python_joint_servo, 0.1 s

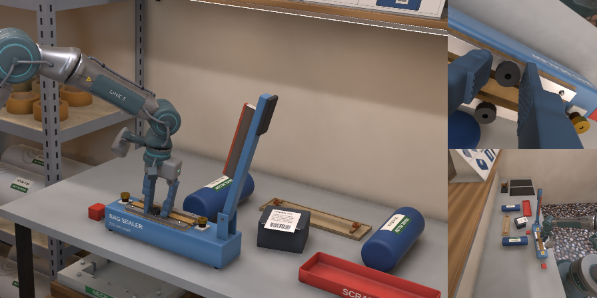R joints 51 26 95 5 64 -51, 381 -403 98, 0 12 -99, 4 99 12, 32. Torso joints 19. Base. Camera -1103 -1044 854, 90 27 -34, 31 -95 4
arm.servo_j([0.891, 0.462, 1.667, 0.087, 1.110, -0.897])
arm.gripper.move(0.032)
torso.move(0.019)
base.move(0.000, 0.000, 0.000)

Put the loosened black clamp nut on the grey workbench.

arm.servo_j([0.899, 0.447, 1.692, 0.130, 1.048, -0.402])
